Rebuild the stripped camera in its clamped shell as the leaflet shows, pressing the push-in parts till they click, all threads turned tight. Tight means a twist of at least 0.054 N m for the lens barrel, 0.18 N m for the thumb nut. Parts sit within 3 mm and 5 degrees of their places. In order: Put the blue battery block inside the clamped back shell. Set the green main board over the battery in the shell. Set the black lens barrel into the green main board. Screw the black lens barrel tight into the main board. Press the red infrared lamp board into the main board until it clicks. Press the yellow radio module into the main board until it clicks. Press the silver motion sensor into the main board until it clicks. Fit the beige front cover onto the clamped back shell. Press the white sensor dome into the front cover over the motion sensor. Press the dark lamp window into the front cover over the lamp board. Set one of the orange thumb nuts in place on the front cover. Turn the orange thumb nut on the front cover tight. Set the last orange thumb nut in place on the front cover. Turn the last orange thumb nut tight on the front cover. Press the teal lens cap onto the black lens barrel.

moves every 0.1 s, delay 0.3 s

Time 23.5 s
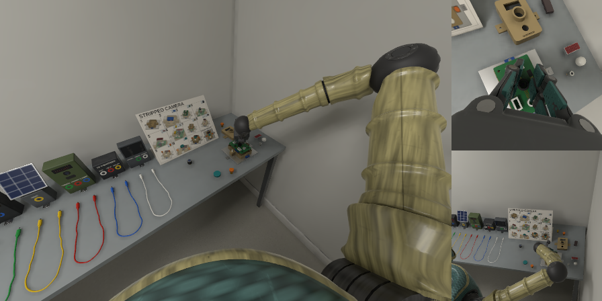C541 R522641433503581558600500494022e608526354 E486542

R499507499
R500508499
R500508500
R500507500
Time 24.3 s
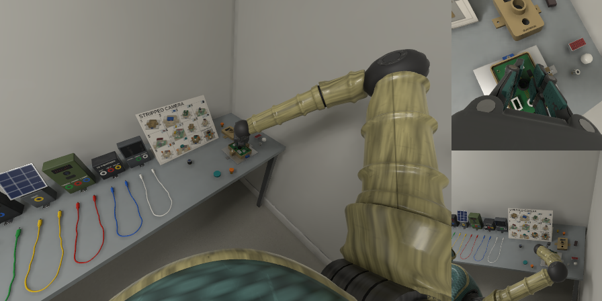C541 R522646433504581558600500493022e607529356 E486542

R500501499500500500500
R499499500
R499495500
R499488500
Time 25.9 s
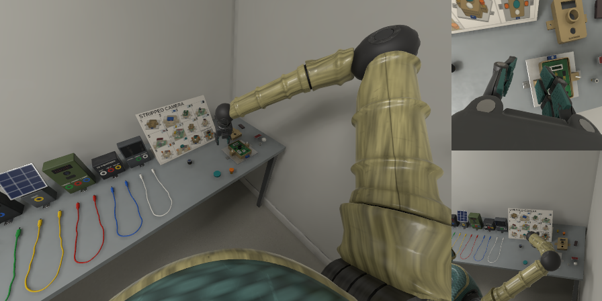C541 R493633421493593537598499520048e592518358 E486542

R451505480489486495500
R451504480489487495500
R456507482490488495500
R461512485492489495500
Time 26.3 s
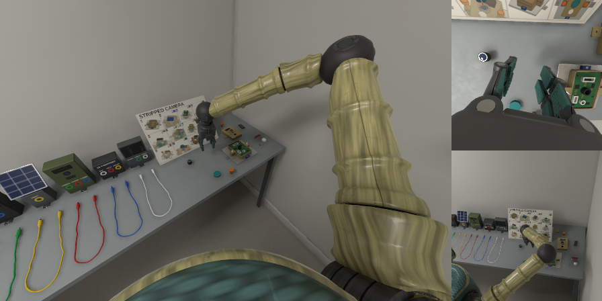C541 R471635413493598518592499540048e576524365 E486542

R472516489494492497500
R487519495
R498517499
R501511500
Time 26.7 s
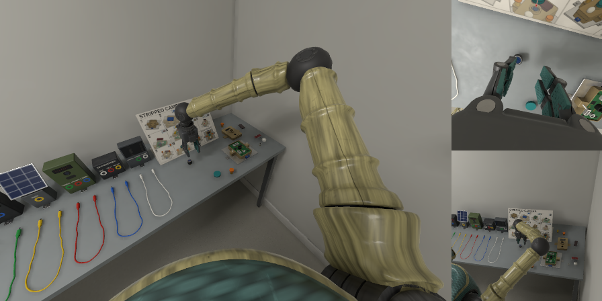C541 R451639405499600502582499557048e556531370 E486542

R500505500
hold
hold
R501500500
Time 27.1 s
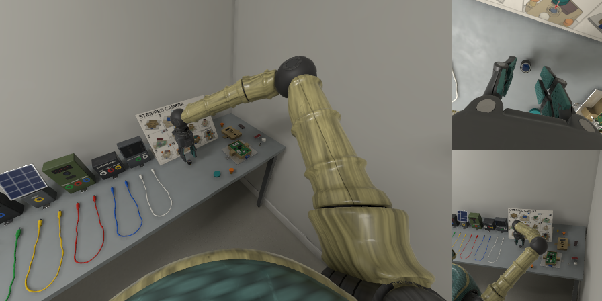C541 R447645404500600500581500559048e551536372 E486542

hold
hold
hold
R501500499
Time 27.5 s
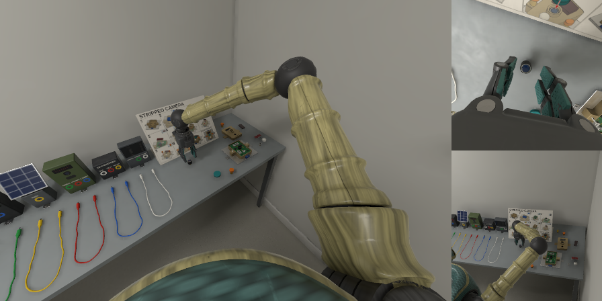C541 R448646404500600500581500559048e552536372 E486542

hold
hold
hold
R499505500
R498510500
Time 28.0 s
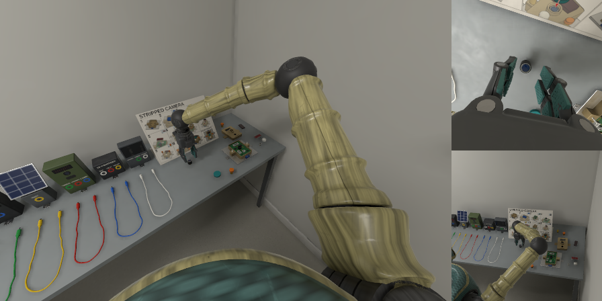C541 R448646404500600500581500559048e552536372 E486542

R498515500
R498517500
R499514499
R500509499
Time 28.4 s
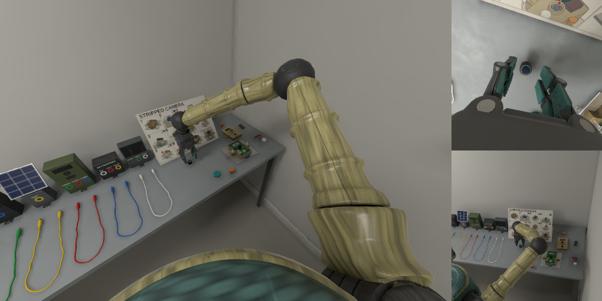C541 R448648404500600500581500559048e551537373 E486542

R500504500
hold
hold
hold
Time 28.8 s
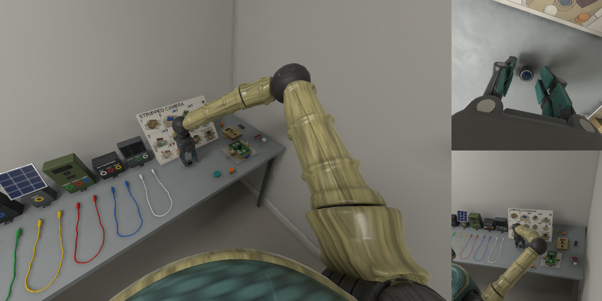C541 R447655404500600500581500559048e550540374 E486542

hold
R499499500500500499464
hold
R499500500
hold
R500499500
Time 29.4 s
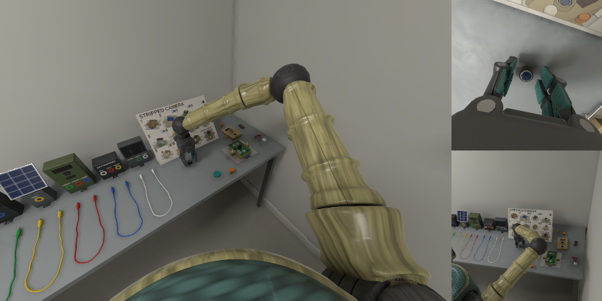C541 R447655404500600500581500559042e549540374 E486542

R500492500
R501481500
R503465501500498500500
R507457502500495500500
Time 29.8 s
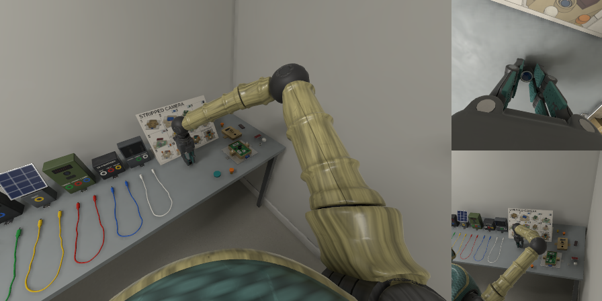C541 R447655404501600500581500559022e549540374 E486542

R517467506500489500500
R527483509500484500500
R530493511499482500500
R530497512499481500500
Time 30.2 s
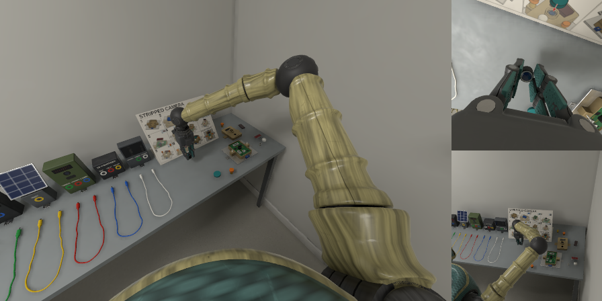C541 R449641405500600500579499562022e553533371 E486542

R531499511500481500500
R532498511500481500500
R532498511500481499500
R531498511500481499500
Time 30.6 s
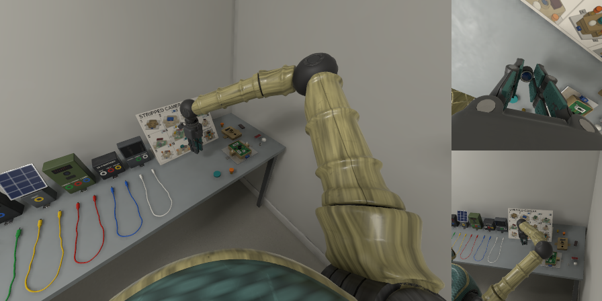C541 R461636409500600500559500580022e566533371 E486542

R531498511500481500500
R532498511500481500500
R531498511500482500500
R530498511500482499500
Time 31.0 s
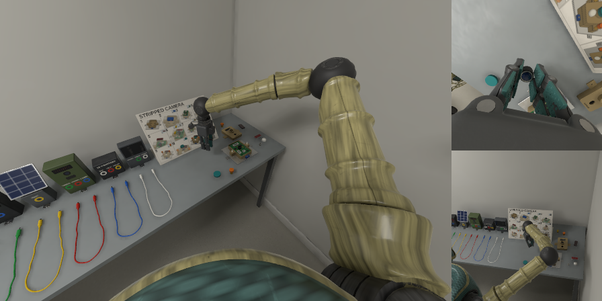C541 R475636414500600500533500594022e579536369 E486542

R530498511500481499500
R531498511501481500500
R531498511501481500500
R530497510500481500500
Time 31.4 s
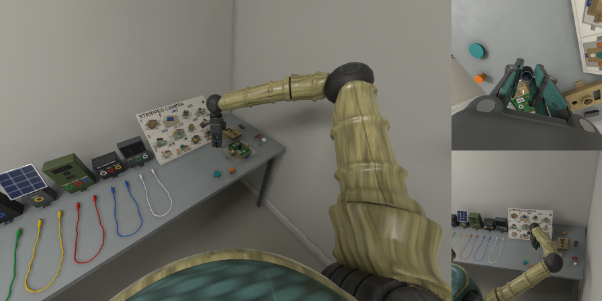C541 R487635418500600500509500600022e591538367 E486542

R530497511500481499500
R531498511500482499500
R531498511500482500500
R530499511500482500500
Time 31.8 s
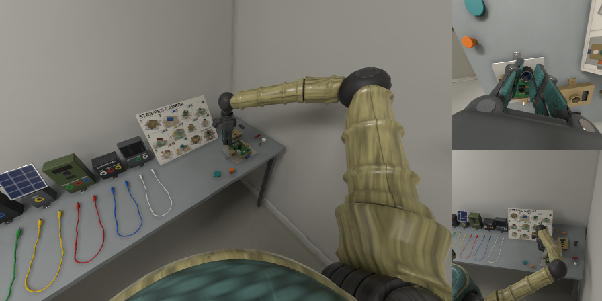C541 R503634424500600500476499597022e601541363 E486542

R525504509500485499500
R517509506500489499500
R509513503500494500500
R502513500
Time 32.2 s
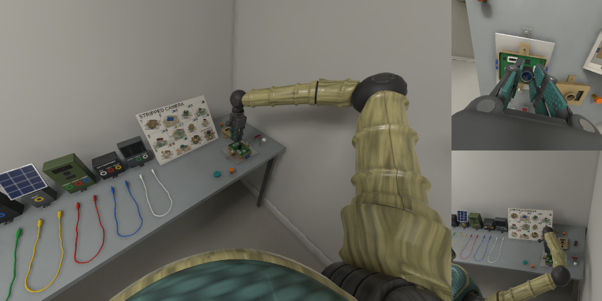C541 R515633428499600500453499588022e611544360 E486542

R499511499
R499508500
R499504500
hold
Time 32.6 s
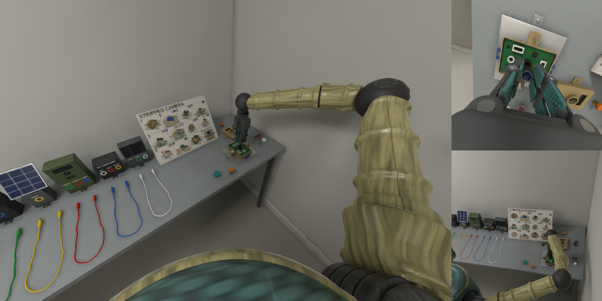C541 R522638431500600500441500581022e613547359 E486542

R500500499
hold
hold
R498499500
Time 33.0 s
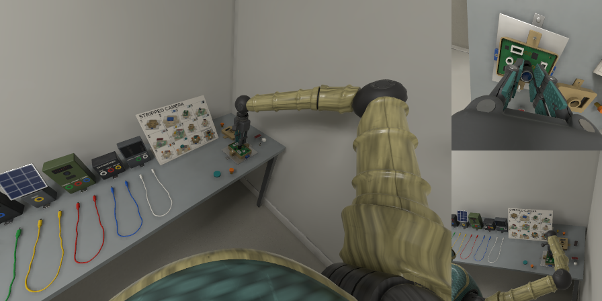C541 R522641431500600500441500581022e613547360 E486542

hold
hold
R501500499
hold
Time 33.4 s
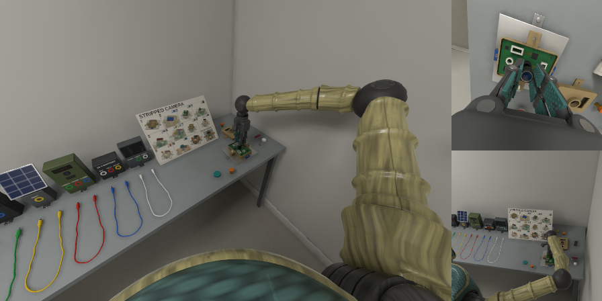C541 R521641431500600500441500581022e613547360 E486542

R499503499
R498507498
R498508498
R499506499
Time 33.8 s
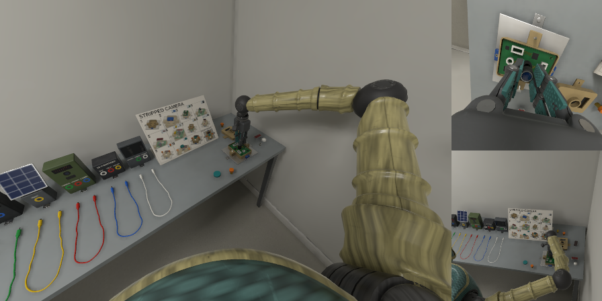C541 R522641430500600500441500581022e613548360 E486542

R500504500
R500503500
R499503500
R499503499
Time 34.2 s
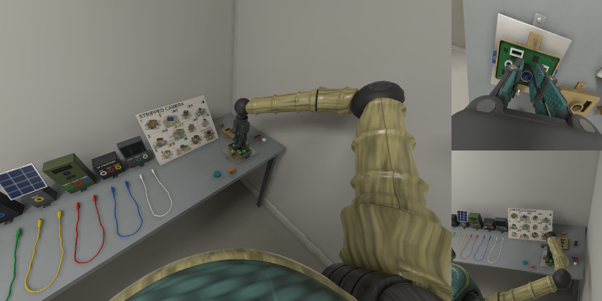C541 R521644430500600500441500581022e612549360 E486542

R500503499
hold
hold
R500503499500521500500e500501500
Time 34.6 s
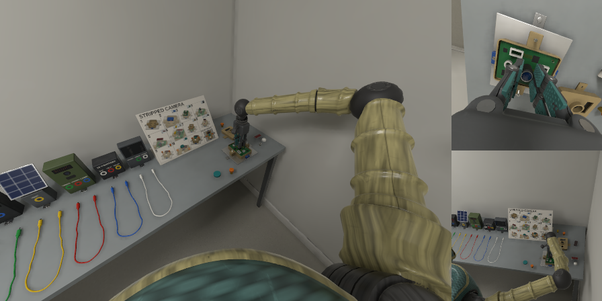C541 R521645430500600500441500581022e612549361 E486542

R500503499500543500500
R500503499500551500500
R500503499500551500500
R500503499500551500500
R500503499500551500500
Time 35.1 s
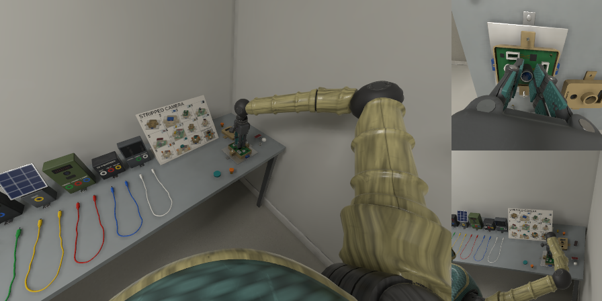C541 R521645430500600500469500595022e612548361 E486542

R500503499500551500500
R500503499500552500500
R500503498500551500500e498496500
R500503498500551500500
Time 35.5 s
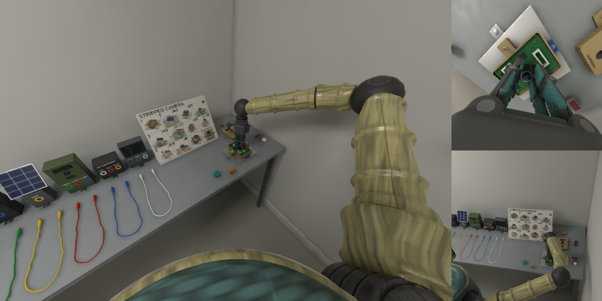C541 R521645430500600500544500590022e610545361 E486542

R500502498500552500500
R500502498500551500500
R500502498500551500500
R500502498500551501500
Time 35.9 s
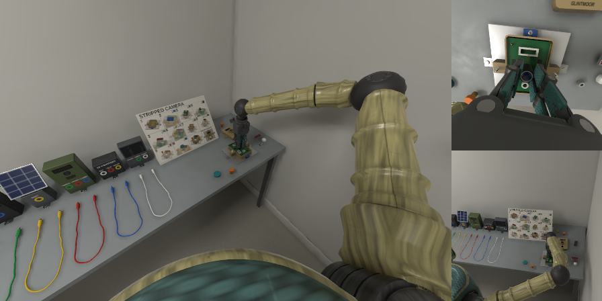C541 R521645430500600500594500533022e608542361 E486542

R500502498500552501500
R500502498499552500500
R500502498499551500500
R499502498500551500500
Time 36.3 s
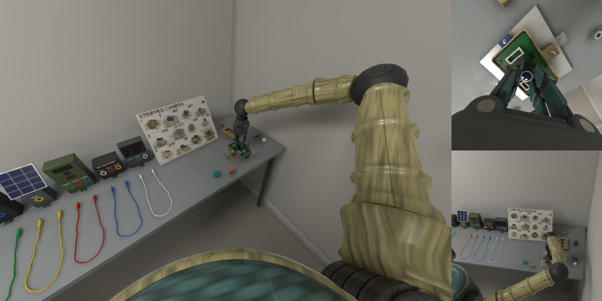C541 R521645430500600500591500458022e606537360 E486542

R500502498500552500500
R500502498499552500500
R500502498499552500500
R499502498500548500500
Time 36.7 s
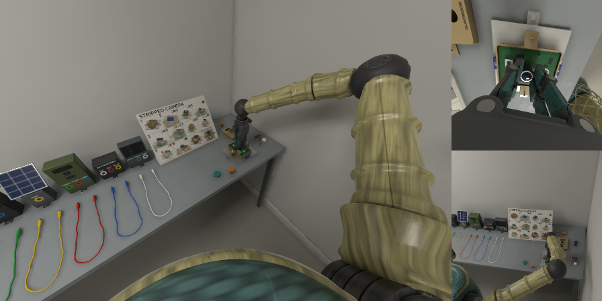C541 R522645430500600500535500406022e602531360 E486542

R499502498500530500500
hold
hold
hold
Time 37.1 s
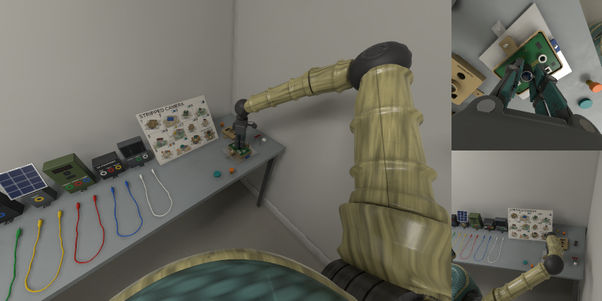C541 R522645430500600501461500408022e597525359 E486542

R499502498499500500510
hold
R500501499
hold
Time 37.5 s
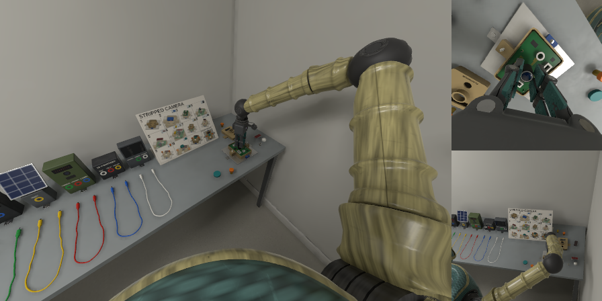C541 R522645430500600501453500412022e596524359 E486542

R500499500500489500500
R499500500500467500500
R500500500500453500500
R501500500501448500500
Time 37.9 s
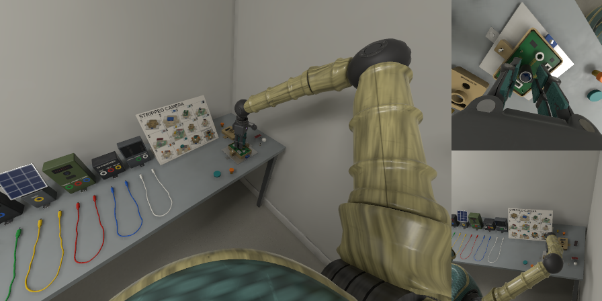C541 R522646430500600500453500412032e596524359 E486542

R500500499500448500500
R499499499500449500500
R499499500500448500500
R500500500500448500500
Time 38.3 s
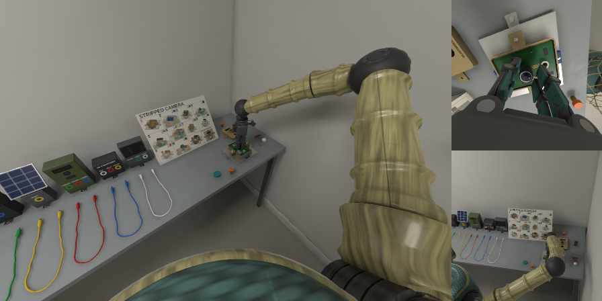C541 R522646430500600500514500401032e600530360 E486542

R500500500500448500500
R500500500500448500500
R500500500500448500500e510515500
R500500500500448500500e513520500
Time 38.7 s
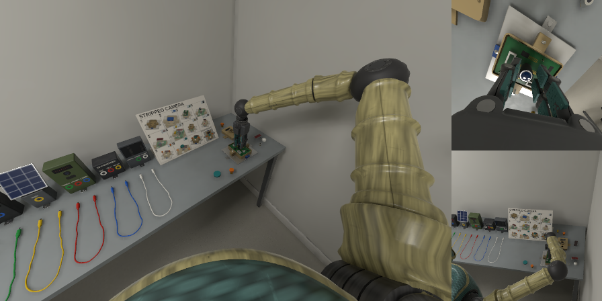C541 R522645430500600500580500440032e605535360 E486542

R500500500500448500500
R500500500500448500500
R499499499500448500500
R499499499500449500500
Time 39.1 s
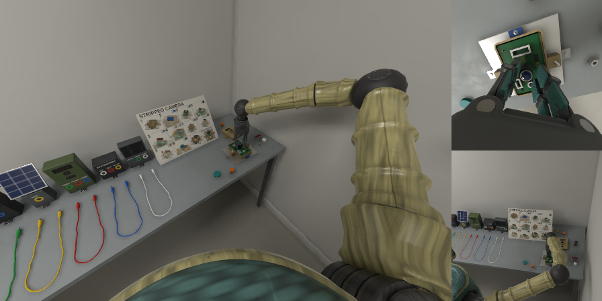C541 R522646430500600500599500515032e609542361 E486542

R500500500500450500500
R500500500500450500500e505510500
R500499500500450500500
R500500500500451500500
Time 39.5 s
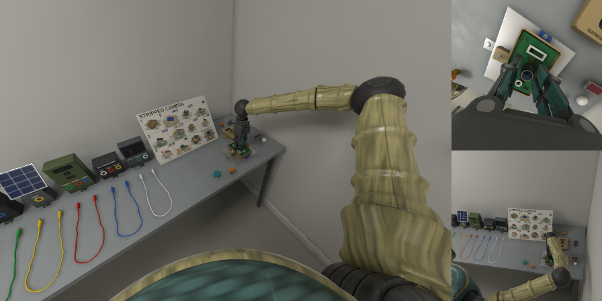C541 R522645430500600500566500575032e611546361 E486542

R499500500500451500500
R499500500500450500500
R500499500500450500500
R500500499500451500500
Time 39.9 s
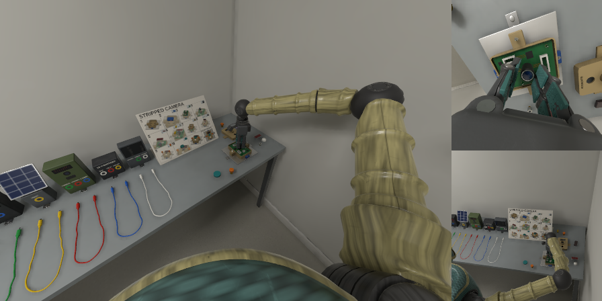C541 R522646430500600500486500599032e613550360 E486542

R500500499500451500500
R500499500500451500500e503508500
R500499500501451500500
R500500500501451500500
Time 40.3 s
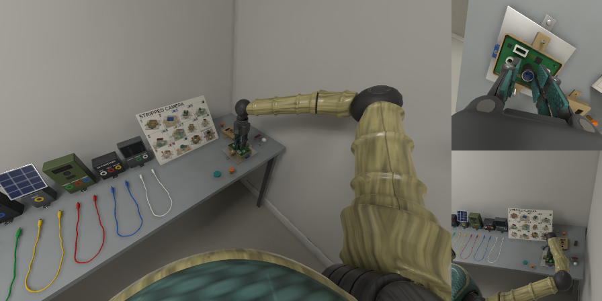C541 R522646430500600500422500562032e614552360 E486542

R499500500500464499500
R499500500500484499500
hold
hold
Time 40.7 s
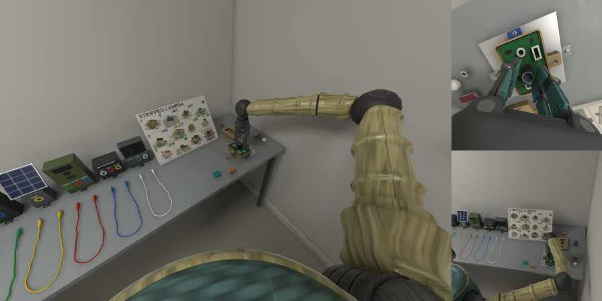C541 R522646430499600500400499491032e615555360 E486542

R500499499500500500487
hold
hold
hold
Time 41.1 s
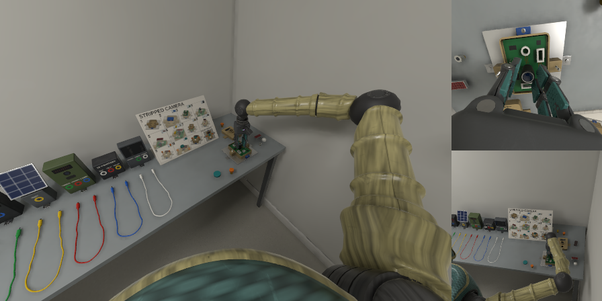C541 R522646430500600500403500477032e615555360 E486542

R501500500500505500500
R501500500500524500495
R500500500500541500500
R501500500500548500500
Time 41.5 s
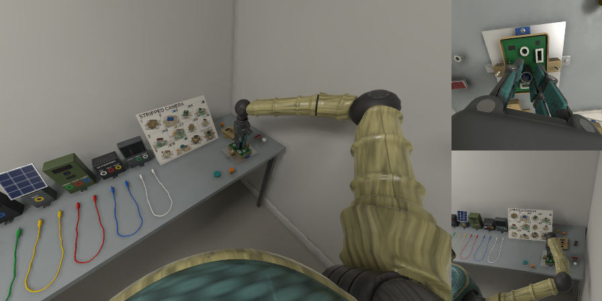C541 R522646430500600500403500477023e615555360 E486542

R501501500500550500500e499498500
R501501500500551500500
R501501499500551500500
R501501499500550500500
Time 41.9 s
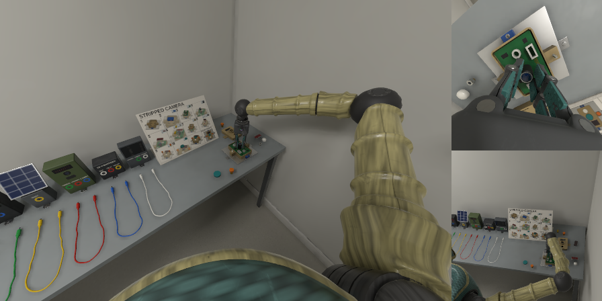C541 R522645430500600500404500527023e614553360 E486542

R501501499500550500500
R501501499499551500500
R501502499499552500500e486472500
R501502498499552499500e473451499
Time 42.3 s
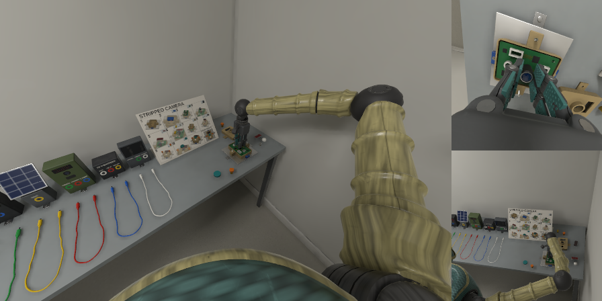C541 R522645430500600501449499586023e614551360 E486542

R501500498500553499500e474457499
R502500499500553499500
R502501499499553499500
R502501498499552499500
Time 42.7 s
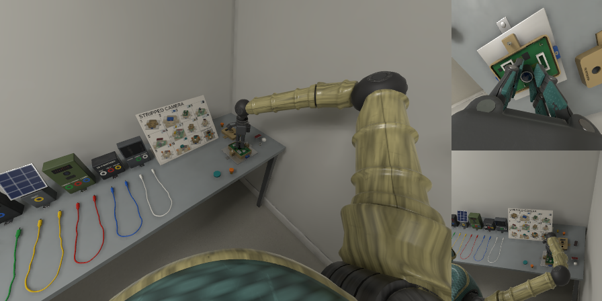C541 R521646430499600500514500599023e607539360 E486542

R501501498499552499500e486483499
R501501498499553499500
R501501498499554499500
R501501498499555500500
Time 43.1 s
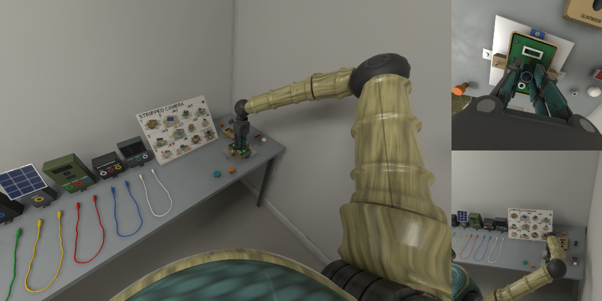C541 R522646430500600500586500551023e602531360 E486542

R501501498500555500500
R501501497499555499500
R500501498499555499500
R501501497499555499500e474479497
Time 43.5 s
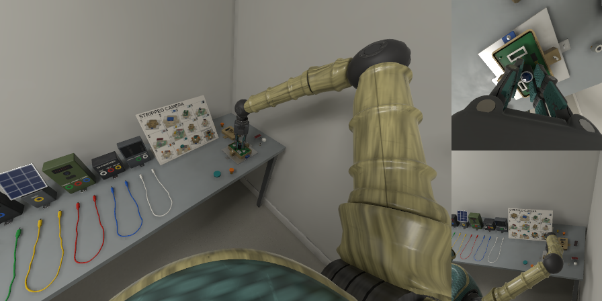C541 R522646430500600500599500483023e595524359 E486542

R501501497499555499500
R501501498499555499500
R501502498499555499500
R501502498499552499500
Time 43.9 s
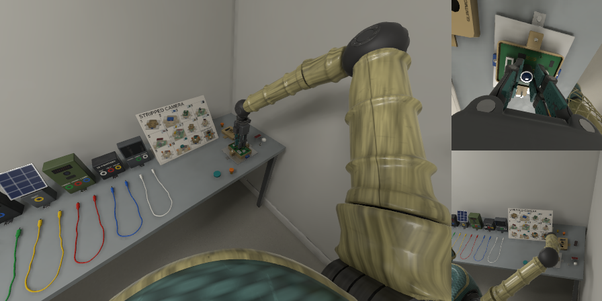C541 R522646430499600500545501411023e586515358 E486542

R501502498499535499500
hold
hold
R501502498499501500500
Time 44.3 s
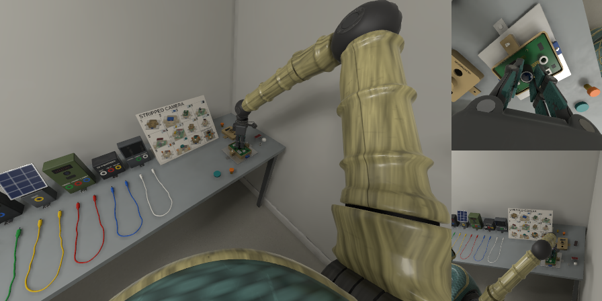C541 R522645431499600501466501406023e575508357 E486542

R501502498499501500510
R501502498499500500509
hold
hold
